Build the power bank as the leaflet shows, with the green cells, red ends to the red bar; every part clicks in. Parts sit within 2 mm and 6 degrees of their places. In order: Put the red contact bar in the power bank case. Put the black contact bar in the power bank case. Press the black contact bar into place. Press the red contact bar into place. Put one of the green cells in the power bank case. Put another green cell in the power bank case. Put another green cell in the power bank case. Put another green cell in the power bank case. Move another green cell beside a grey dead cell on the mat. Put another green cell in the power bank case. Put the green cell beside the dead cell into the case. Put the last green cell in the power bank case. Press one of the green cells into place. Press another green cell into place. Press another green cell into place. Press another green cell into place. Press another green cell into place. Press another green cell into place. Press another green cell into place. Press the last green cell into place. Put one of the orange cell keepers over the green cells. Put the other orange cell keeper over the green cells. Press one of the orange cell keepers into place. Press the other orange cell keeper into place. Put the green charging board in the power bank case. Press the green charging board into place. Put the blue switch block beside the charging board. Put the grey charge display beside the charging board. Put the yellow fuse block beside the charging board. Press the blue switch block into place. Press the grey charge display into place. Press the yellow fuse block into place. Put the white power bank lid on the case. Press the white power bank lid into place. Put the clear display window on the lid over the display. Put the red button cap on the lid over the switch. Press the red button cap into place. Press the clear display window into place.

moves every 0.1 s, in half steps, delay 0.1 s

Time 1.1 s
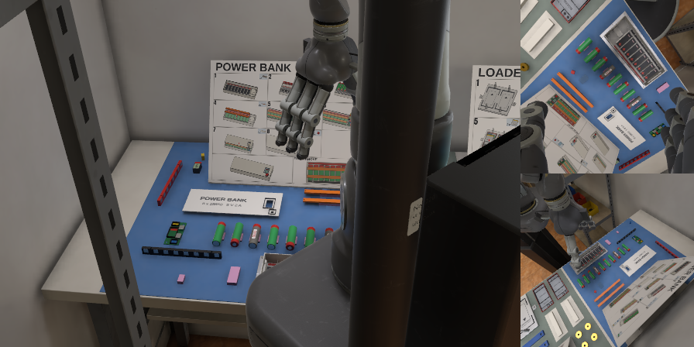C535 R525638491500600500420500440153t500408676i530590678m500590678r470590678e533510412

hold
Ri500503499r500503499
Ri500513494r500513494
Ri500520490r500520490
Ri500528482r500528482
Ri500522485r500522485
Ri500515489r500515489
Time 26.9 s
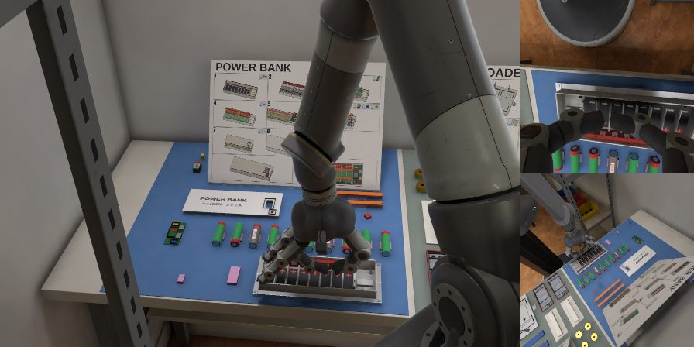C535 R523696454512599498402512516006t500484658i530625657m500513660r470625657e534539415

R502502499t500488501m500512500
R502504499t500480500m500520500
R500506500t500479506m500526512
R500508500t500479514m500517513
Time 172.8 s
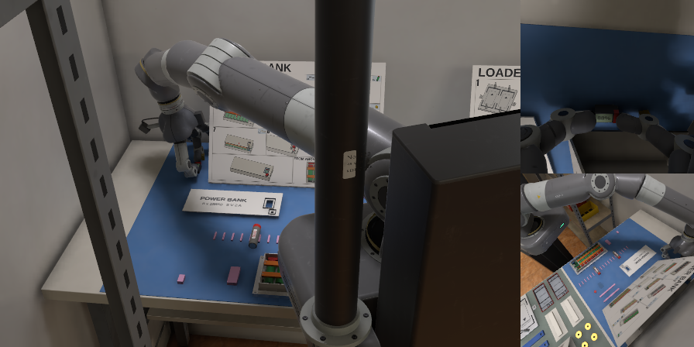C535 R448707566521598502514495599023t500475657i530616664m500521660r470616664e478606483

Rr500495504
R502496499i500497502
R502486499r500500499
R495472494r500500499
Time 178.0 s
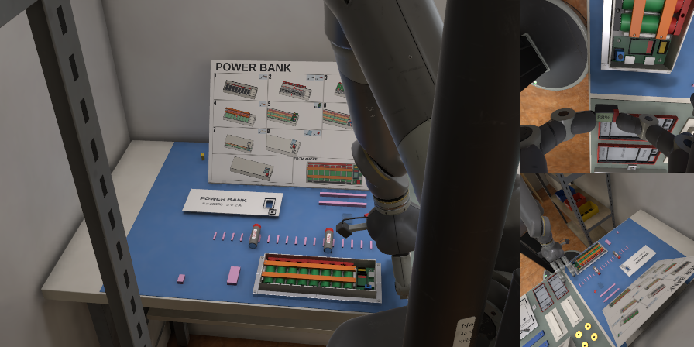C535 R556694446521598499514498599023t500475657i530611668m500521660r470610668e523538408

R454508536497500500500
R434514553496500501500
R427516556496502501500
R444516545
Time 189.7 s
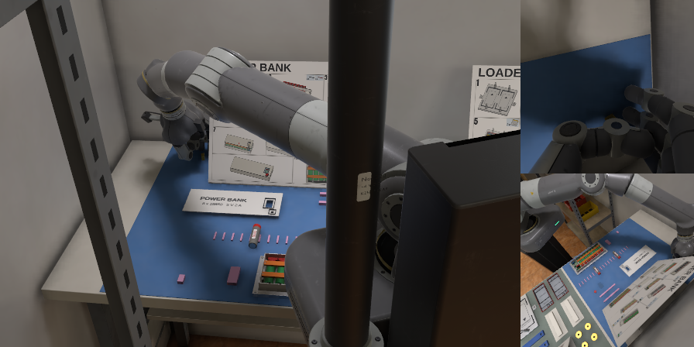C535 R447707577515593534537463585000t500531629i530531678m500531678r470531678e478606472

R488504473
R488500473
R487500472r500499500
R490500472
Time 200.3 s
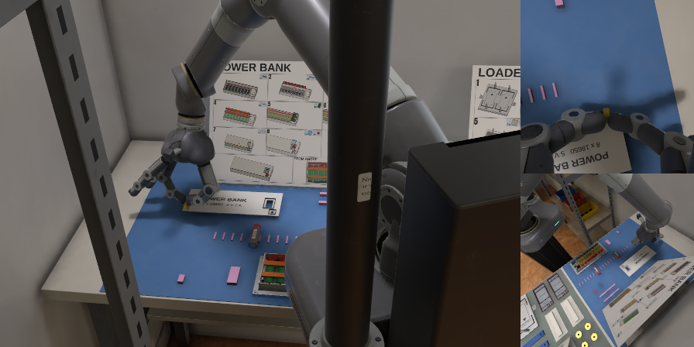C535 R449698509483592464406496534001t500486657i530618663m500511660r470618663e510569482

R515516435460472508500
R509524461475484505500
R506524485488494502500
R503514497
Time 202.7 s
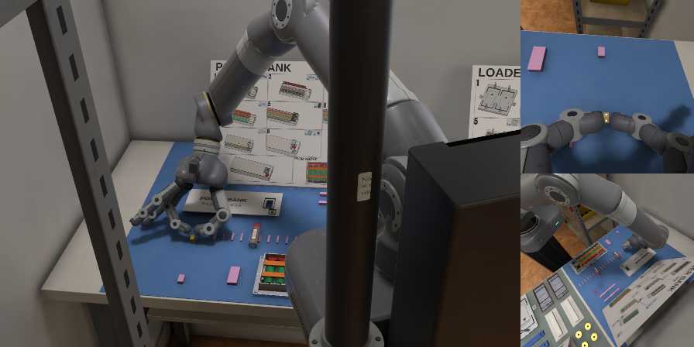C535 R452704497480575437403492522006t500484658i530622660m500513660r470622660e515582490

R500470500526498494500i500502498r500503497e507434474
R500464500548496486500e498396444
R500468497563496481500i500504496r500504496e470384415
R499482498566496479500e450398401
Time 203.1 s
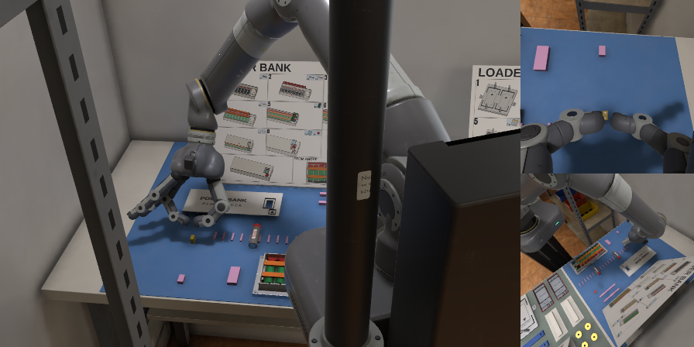C535 R452697497488592463402495518006t500484657i530622660m500514660r470622660e513563479

R497488500561496480500e448422405
R498492501548498486500e450446416
R500494500532498491500i500503497e457468437
R500496500516498494500
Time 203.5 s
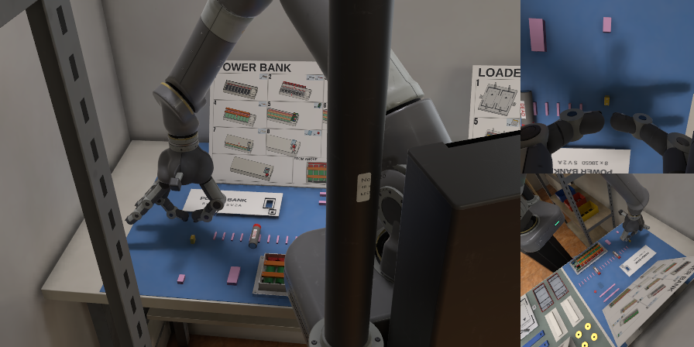C535 R452695498498600495401499516006t500484657i530622660m500514660r470622660e504550462

hold
hold
hold
R500502497501518502500t500495500i500503497m500504500
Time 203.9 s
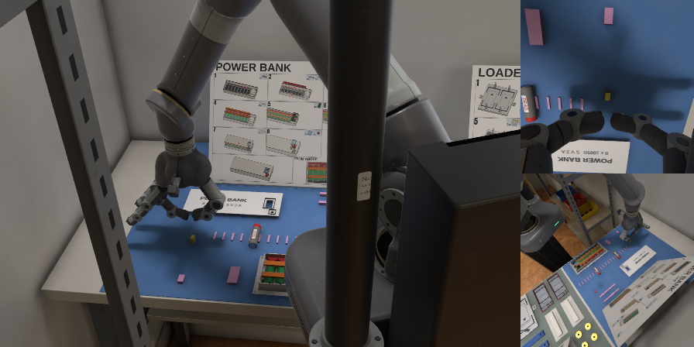C535 R452695498500600500401500515006t500484657i530621660m500514660r470622660e502550460

R503502497501538502500
R503502497501560504500
R505504496501578504500i500503497
R506504495503588503500
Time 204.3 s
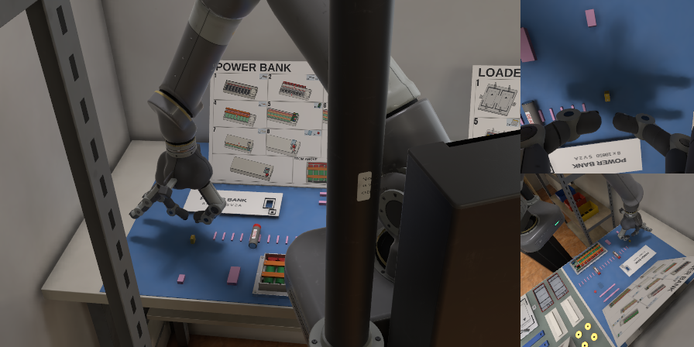C535 R453696498498600501413498549014t500480657i530620661m500517660r470622660e500549457

R503504495505592503500
R503504495505592503500i500503497
R505506493504590502500
R505506496504580502500i500503497
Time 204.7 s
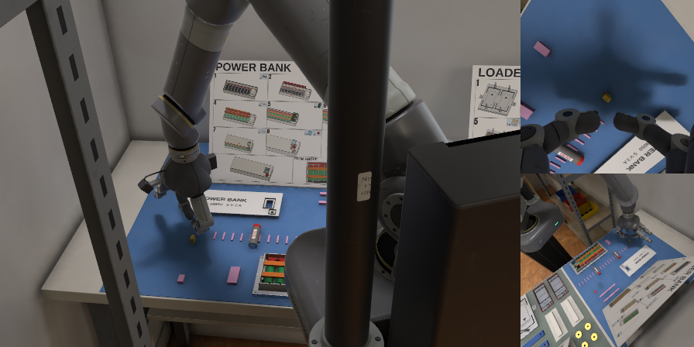C535 R454697497498600506466494594015t500480657i530618663m500518660r470622660e493548448

R502506496506568500500i500507494
R502508496503550500500
R502510499502530499500
R501506502502512499500
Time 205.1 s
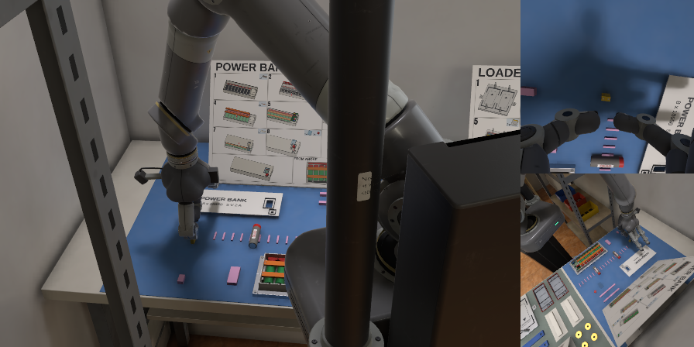C535 R454699496501600508514491599015t500479657i530624658m500518660r470622660e487550442

hold
hold
hold
R496514501
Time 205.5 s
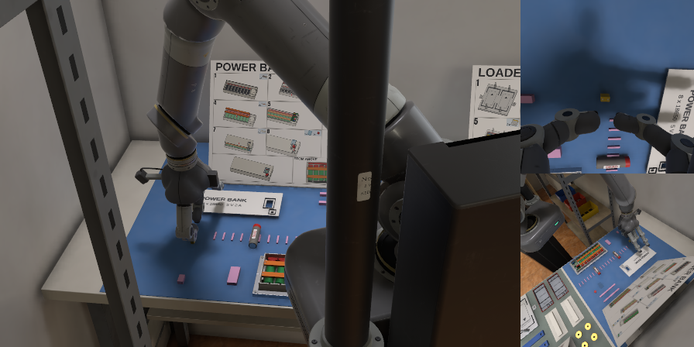C535 R454699496501600509515491598015t500479657i530625657m500518660r470622660e486550442

R490526501500498500500
R487530500
R490526501500498500500
R496520501
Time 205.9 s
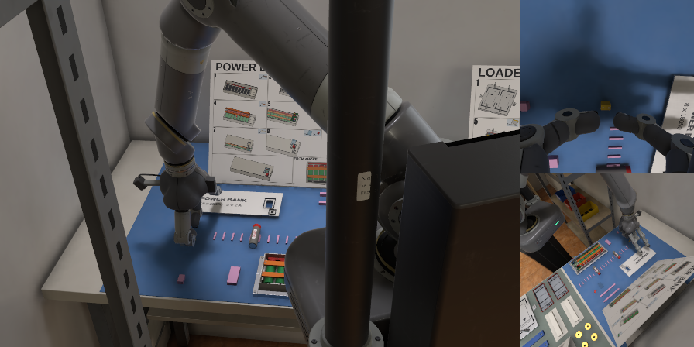C535 R452704496502600509514491599015t500479657i530625657m500518660r470622660e483555444

R498516501
hold
R500502500
hold
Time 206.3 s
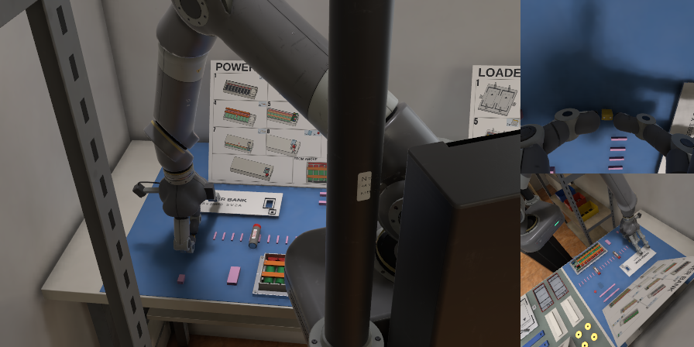C535 R452707496502600509513491599015t500479657i530625657m500518660r470622660e482556445

hold
Rt500504500m500496500r500503497
Rt500505500m500495500
Rm500495500
Rt500504500m500495500
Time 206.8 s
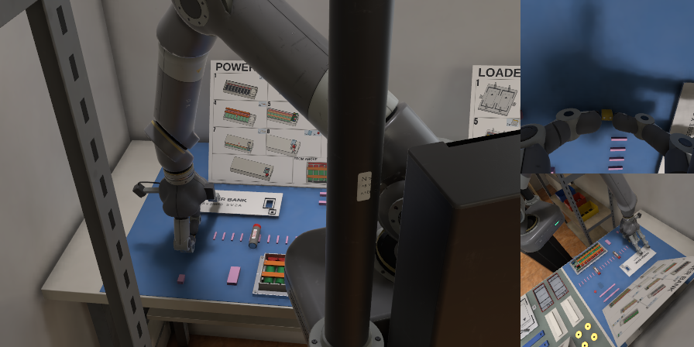C535 R452707496502600509514491599009t500482657i530625657m500514660r470621660e482556445

Rt500499500m500499500
Rt500500499i500498502m500497498r500502498
Ri500495504r500499500
Rt500502499i500494505m500497498r500498501
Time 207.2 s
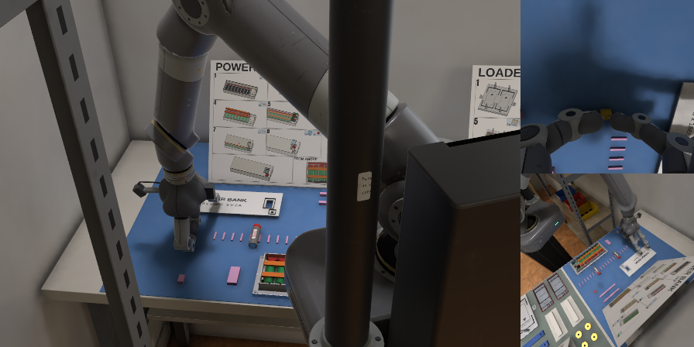C535 R452707496502600509514491599007t500482657i530623659m500513660r470619662e482556445

Ri500495504m500497499r500499501
Ri500494505r500501499
Ri500494505
R500498500
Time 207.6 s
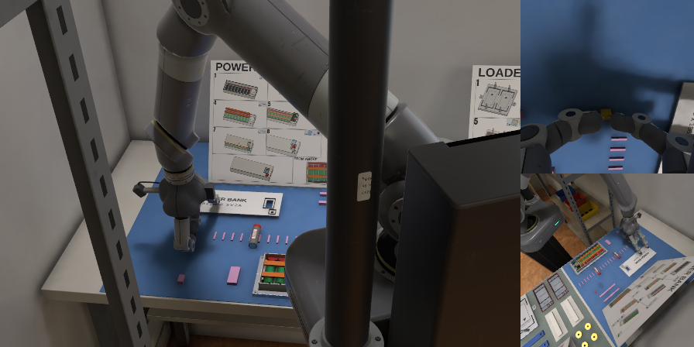C535 R452707496502600509514491599007t500483658i530615665m500513660r470617664e482556445

R500488500i500499500r500498501
R504476502i500502498r500496503
R524460506498512501500i500501499r500495503
R549452511498530501500i500497502r500495503
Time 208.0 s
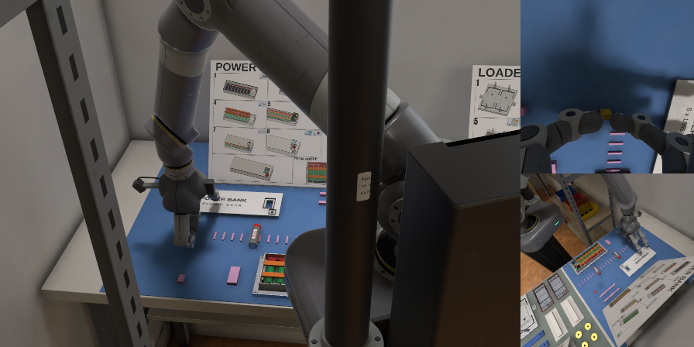C535 R455700497501600508520492598007t500483658i530615665m500513660r470612667e485552444

R584464518498550501500
R613484525497566500500
R624494529496572501500
R624496529496574501500
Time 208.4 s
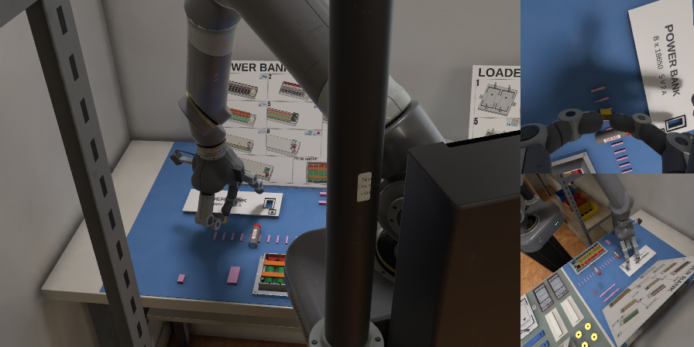C535 R476697502504600505560494580007t500483658i530611667m500513660r470610668e493546445

R624496529497574503500
R624496529498572501500
R624496529498572501500
R623496527498572501500
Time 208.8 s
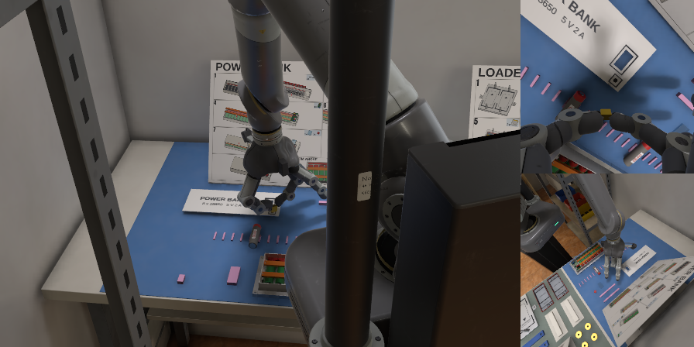C535 R504696508503600501594496534007t500483658i530611667m500513660r470610668e502544453

R614496524498566501500
R600498523500558503500
R574498516498544501500
R547498510500526500500
